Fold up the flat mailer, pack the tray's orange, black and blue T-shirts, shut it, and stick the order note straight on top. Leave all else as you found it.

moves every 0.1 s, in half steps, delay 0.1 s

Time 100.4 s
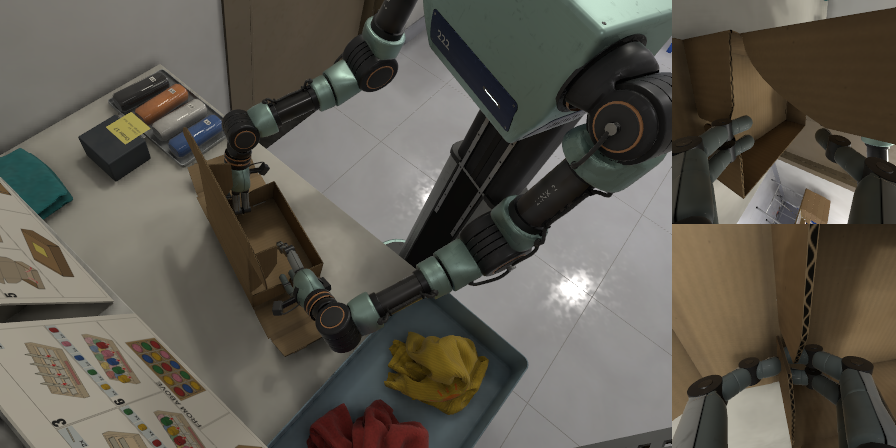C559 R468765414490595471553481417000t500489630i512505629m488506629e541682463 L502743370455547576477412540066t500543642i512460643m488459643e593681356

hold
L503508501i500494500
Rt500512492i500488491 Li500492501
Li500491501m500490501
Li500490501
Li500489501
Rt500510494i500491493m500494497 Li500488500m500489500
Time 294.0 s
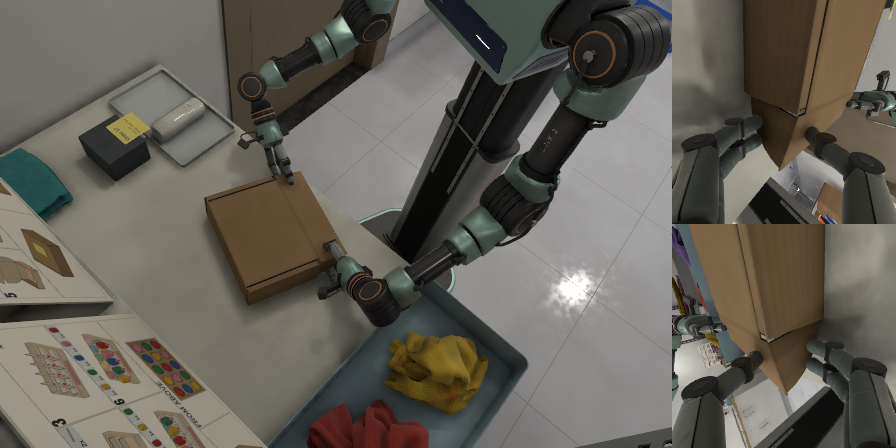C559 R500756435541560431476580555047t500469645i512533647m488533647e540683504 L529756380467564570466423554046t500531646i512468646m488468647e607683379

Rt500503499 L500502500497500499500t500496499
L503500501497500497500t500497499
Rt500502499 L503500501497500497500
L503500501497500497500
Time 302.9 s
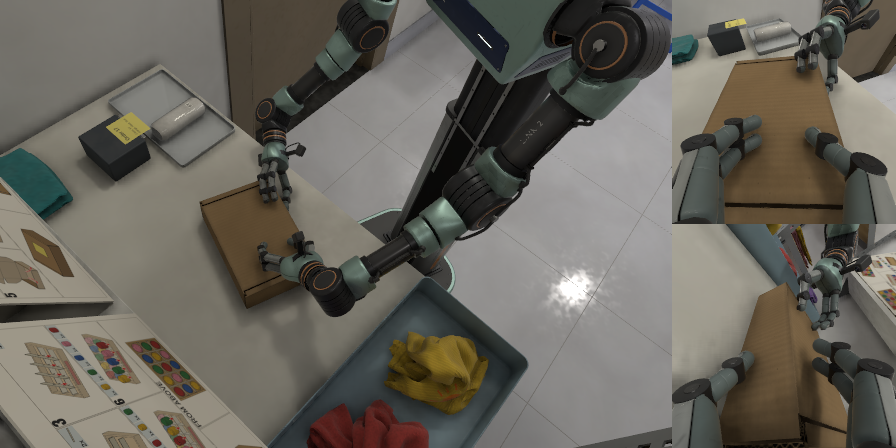C559 R496755417513522403455415474064t500458646i512539647m488539647e537683495 L499746381454558568587514547047t500532645i512468646m488468647e586678377

R481496484494498507500t500509500 L511534506m500503500
R481496484494496507500 L514534508
R483496483493496505500 Lt500510502
R483494485t500509499 L514534508
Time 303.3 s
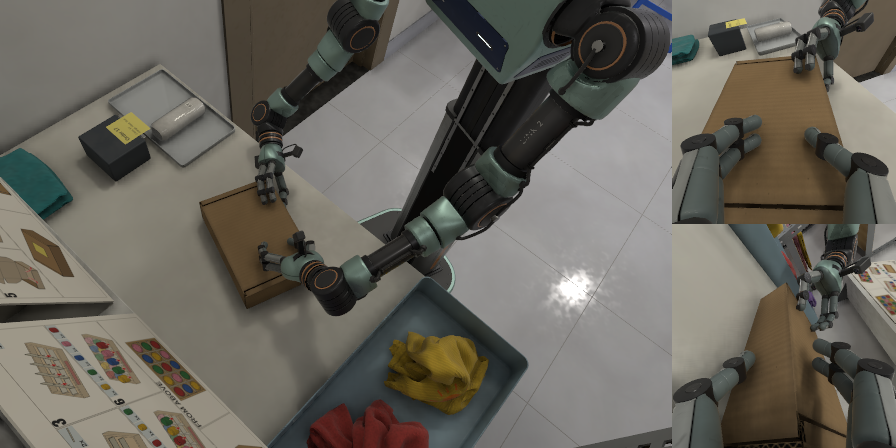C559 R494755416515520403458413475062t500460646i512539647m488539647e531681492 L499746381454558567587515547046t500531645i512468646m488467647e587679378

R487494488t500508499 Lt500512503m500504500
hold
R490494491497502503500t500506499 Lt500513503
Rt500505499 L514534508t500514503m500505500
Lt500515502
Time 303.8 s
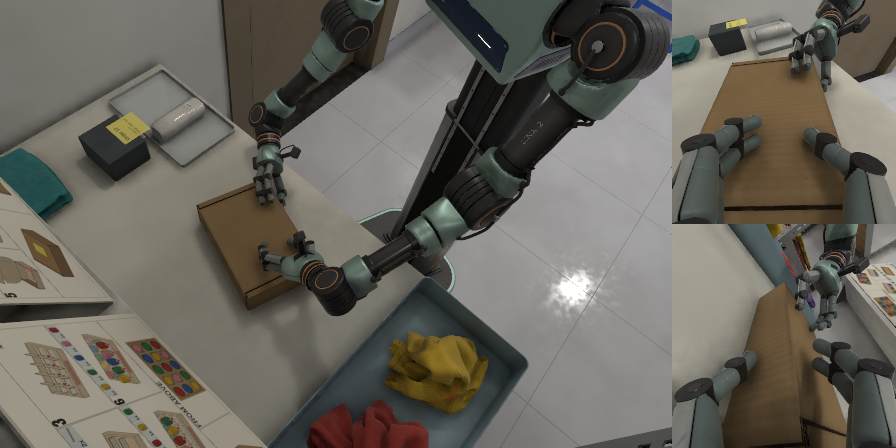C559 R493755415515519403458412476061t500461645i512539647m488539647e527680490 L499746381454558567587515547046t500530645i512468646m488467647e587679378

Rt500505500 Lt500516502
R504494500 L511532506
R521490515t500505500 L508528503t500516502m500505499
R524476534500502504500t500504500 L507514502491502504500t500516502m500505499
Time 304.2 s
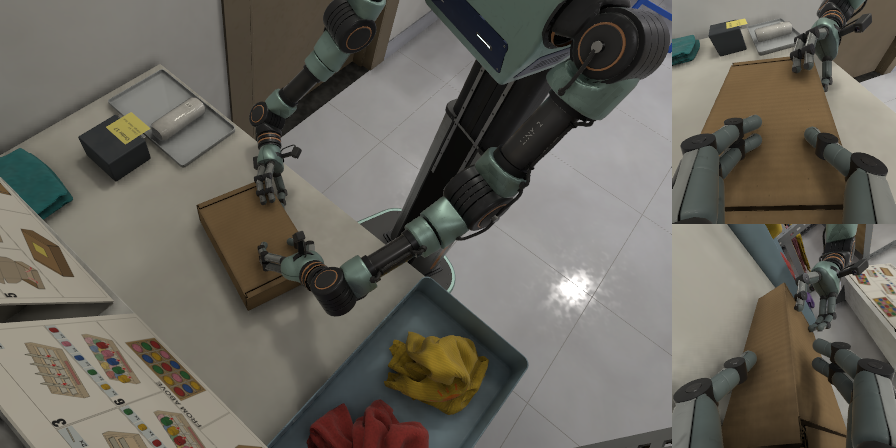C559 R495754416515519403459412476058t500464645i512539647m488539647e533682493 L498746381454558568587514547047t500533645i512468646m488469647e587679378

R509460546500504506500t500498500 L511498502485506512500
R498448550501504508500t500495500 L513482501483508517500m500499500
R491442555501506508500 L510464498483508522500t500515500i500494500m500491500
R478430566502508510500 L501442491479510528500t500517498i500486501m500482501
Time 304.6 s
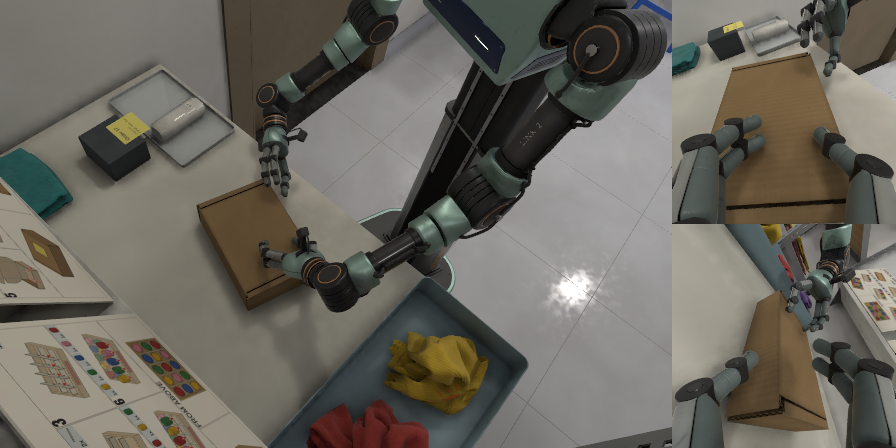C559 R495745427511521403462411476061t500461645i512539647m488539647e547684509 L499742381451560564587527541061t500546647i512467646m488470646e593681381

R461420577502508512500 L492430486476514533500t500512498i500480500m500477500
R450414582503508514500t500499500 L482428481477516535500t500504499i500484500
R442416583503510514500 L472430477476516533500t500499500
R439418581503510514500 L468432474476514533500t500497500m500496500
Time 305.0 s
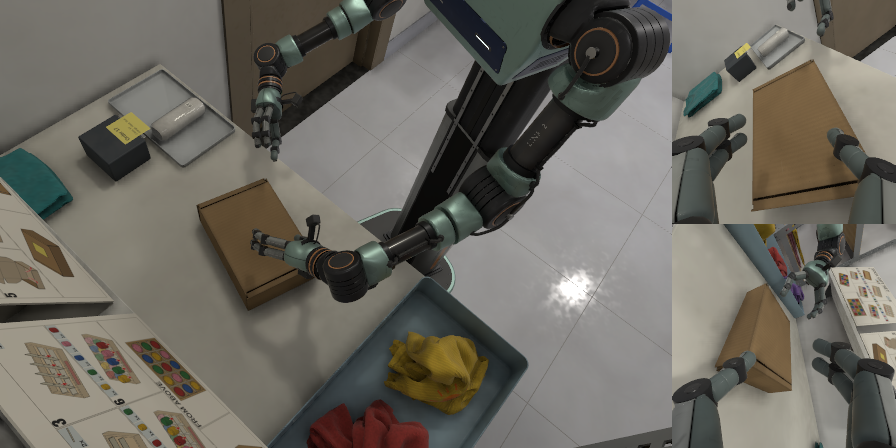C559 R485728443503525403469408475062t500460645i512539647m488539647e549678529 L496728377444558559581552525091t500556645i512448647m488448646e596682382

R432422580501510515500t500505500i500495500m500495500 L468432472476514533500
R421436573501510515500t500512500i500488500m500488500 L472434472476514533500
R408448568503510514500t500512500i500488500m500488500 L472432472476514533500
R396460559503510514500t500504499i500497499m500496499 L470434473476514533500
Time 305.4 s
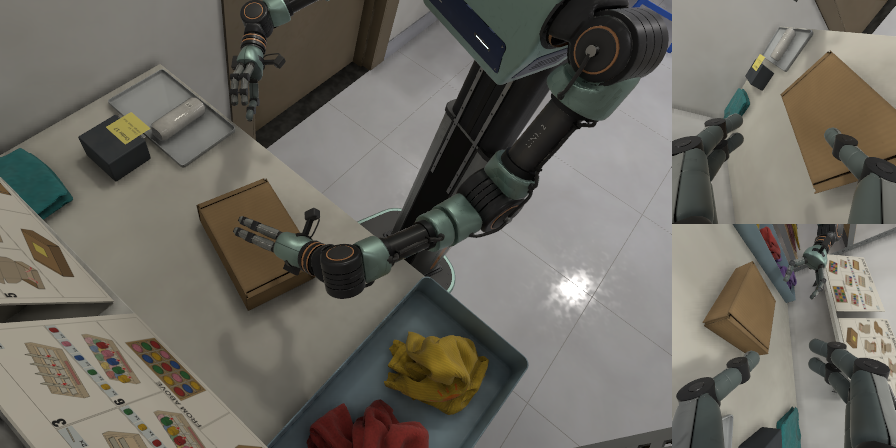C559 R468714459494528404476406474045t500469645i512531647m488530647e539668545 L489714371437555555568573506090t500554645i512447647m488447647e595681378

R389466556504510516500t500516496i500488497m500488497 L470432473477514535500
R391470555506510515500t500505499i500496499m500496499 L470434473476514533500
R391468555505510513500t500516495i500487497m500487497 L472434472476514533500
R392468554505510513500t500495502i500502501m500503501 L472434472478514532500
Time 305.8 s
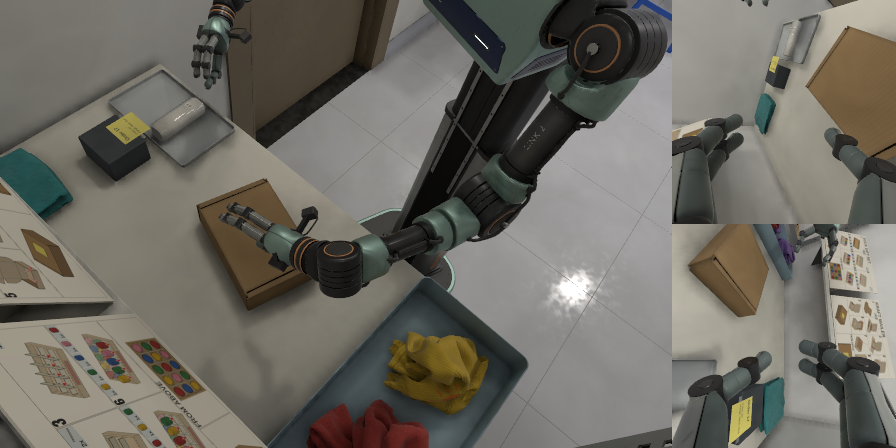C559 R444707470485530406484405473026t500479643i512523645m488522645e525663545 L482700365430548553549586485090t500554645i512447647m488447647e591679374

R392468554503510514500i500503502 L475440475479512529500
R392468554505510513500m500506502 L485462484488508518500
R403470548505508513500
R444482528
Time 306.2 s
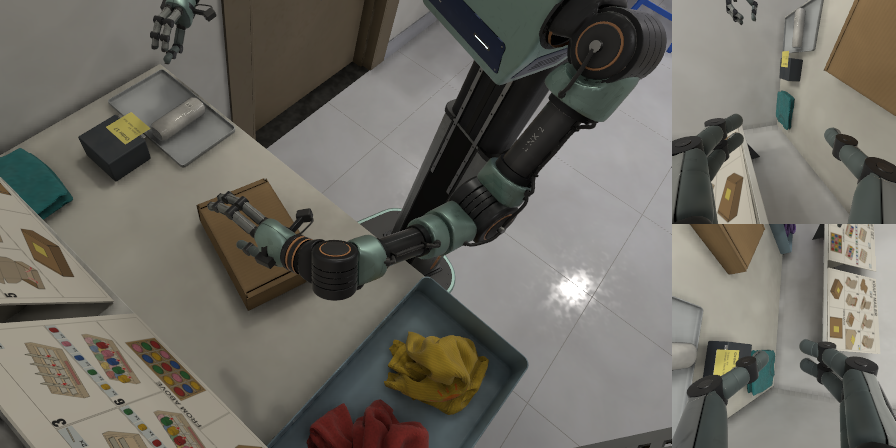C559 R421701481477530408491405471035t500474645i512525647m488526646e511659538 L478691362427544553536590474090t500554645i512447647m488447647e588677371

R482492509
hold
hold
hold
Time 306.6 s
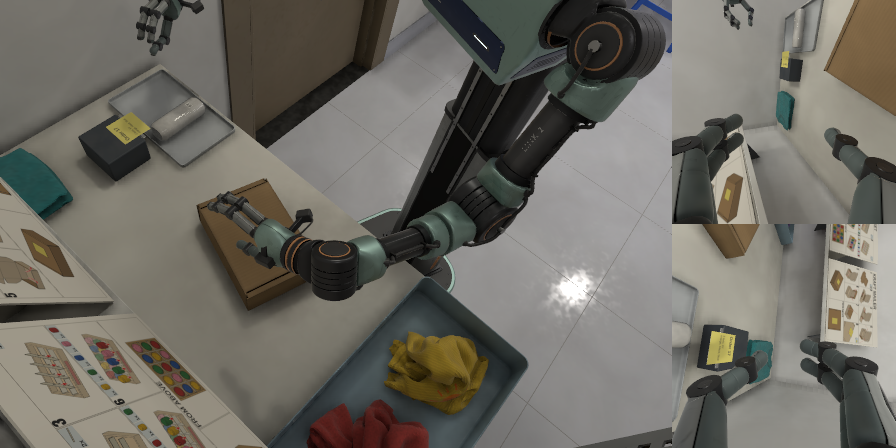C559 R418700483476531408492405470035t500473645i512525647m488526646e509658536 L478691362427544553536590474090t500554645i512447647m488447647e589677371

R504498499
L501500497
L503500497
hold
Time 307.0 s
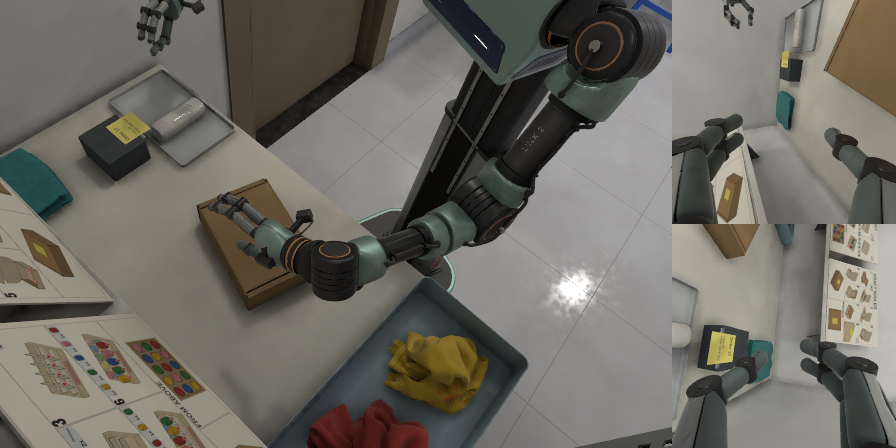C559 R418701483476531408492405470035t500473645i512525647m488526646e509658536 L478692361427544553536590474090t500554645i512447647m488447647e589677370

hold
hold
hold
B505501498
B516503493
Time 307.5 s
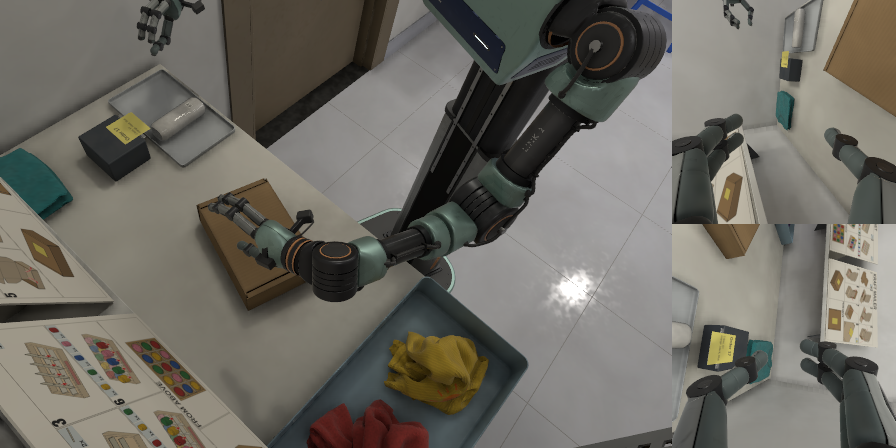C559 R418701483476531408492405470035t500473645i512525647m488526646e509658536 L478692361427544553536590474090t500554645i512447647m488447647e589677370

B530505487
L495502493500500500500 B537506483
B535506484
B523504490
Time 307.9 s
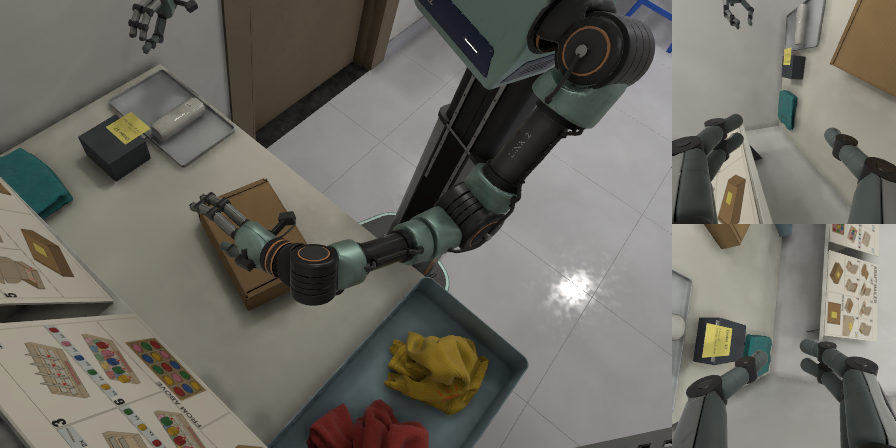C559 R410700482472531409491405471035t500473645i512525647m488526646e501658531 L465692358429544555535590473090t500554645i512447647m488447647e574677362

hold
hold
R522488513499502503500
hold
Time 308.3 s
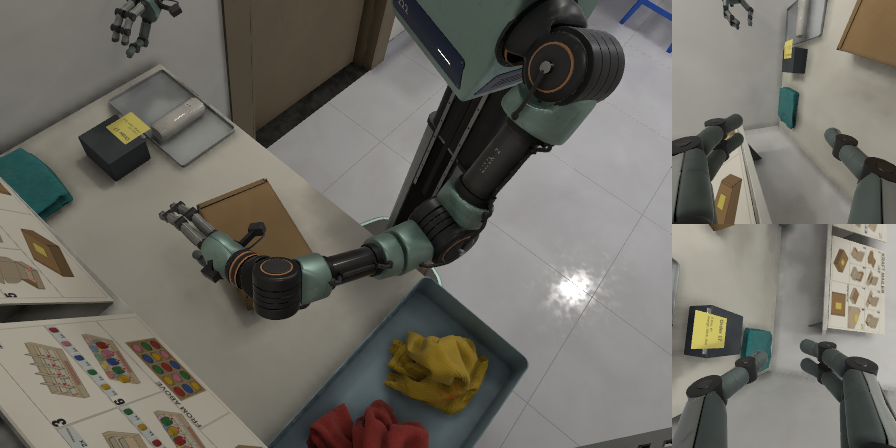C559 R407700482471531409491405471035t500473645i512525647m488526646e501658532 L461692357430544556534590472090t500554645i512447647m488447647e573678361

hold
hold
hold
hold
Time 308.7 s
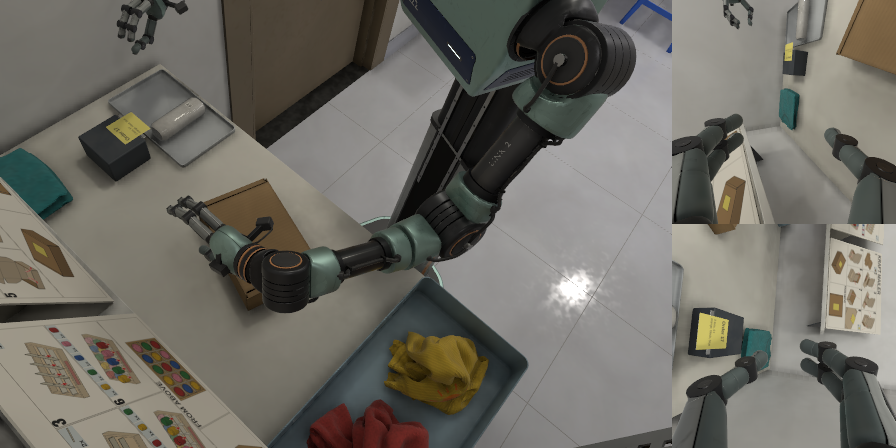C559 R407701481471531409491405471035t500473645i512525647m488526646e500659531 L460692357430544556535590473090t500554645i512447647m488447647e572677361

hold
hold
hold
R500504496e495506493 L499506496e495504498
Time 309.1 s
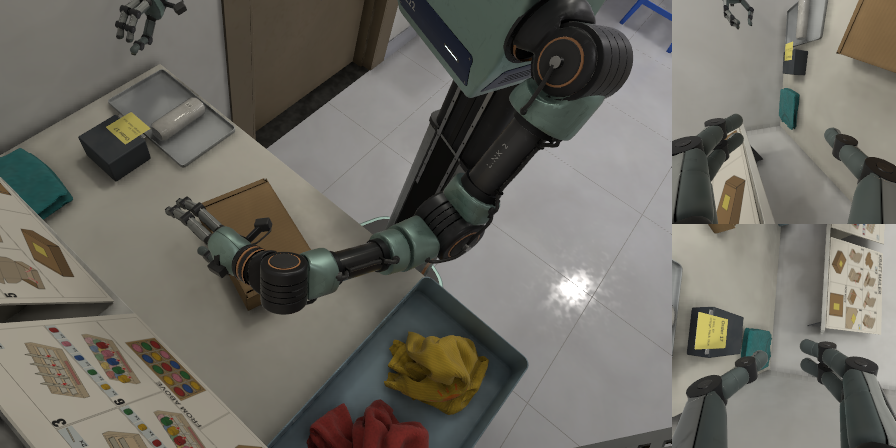C559 R408700482470531409491405471035t500473645i512525647m488526646e501659531 L462691358430544556534590472090t500554645i512447647m488447647e572677361

R498516494e496518495 L497518497e496516500
R501528497e497532497 L501530497e497530499
R504538500e497540497 L504540500e500540500
R504550500e495546491 L506550500e500544500
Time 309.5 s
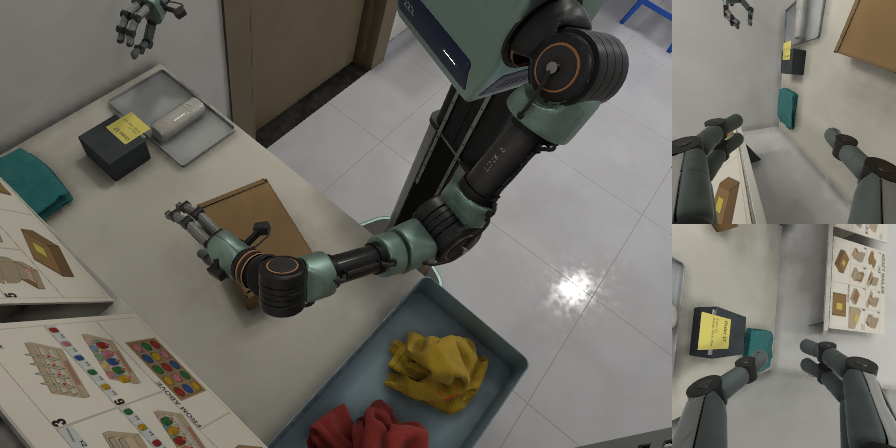C559 R407705481471531409491405471035t500473645i512525647m488526646e500664531 L461697357430544556534590472090t500554645i512447647m488447647e572683361

R504548500e495546491 L504548500e498542501
R504544499e495544493 L502544499e497542499
R502538499e497542497 L502540499e497540499
R501538497e497542497 L502540499e497542499
